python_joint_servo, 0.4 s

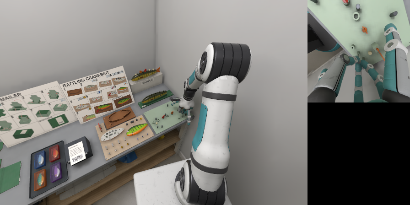R joints 22 31 113 0 35 53, 511 -177 61, 1 0 -100, 26 -97 0, 4, tips 0 -10 145, 95 -31 143, 6 9 146, -6 8 146, -95 -31 142. Torso joints 699. Base. Camera 18 166 814, 63 -16 -76, -25 -97 0
arm.servo_j([0.377, 0.541, 1.981, 0.008, 0.614, 0.926])
arm.gripper.move(0.004)
arm.move_thumb(0.000, -0.010, 0.145)
arm.move_index(0.095, -0.031, 0.143)
arm.move_middle(0.006, 0.009, 0.146)
arm.move_ring(-0.006, 0.008, 0.146)
arm.move_little(-0.095, -0.031, 0.142)
torso.move(0.699)
base.move(0.000, 0.000, 0.000)

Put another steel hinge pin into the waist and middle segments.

arm.servo_j([0.330, 0.439, 1.900, 0.004, 0.801, 1.088])
arm.gripper.move(0.000)
arm.move_thumb(0.000, 0.009, 0.132)
arm.move_index(0.094, -0.031, 0.144)
arm.move_middle(-0.004, -0.005, 0.134)
arm.move_ring(0.004, -0.005, 0.135)
arm.move_little(-0.089, -0.029, 0.145)
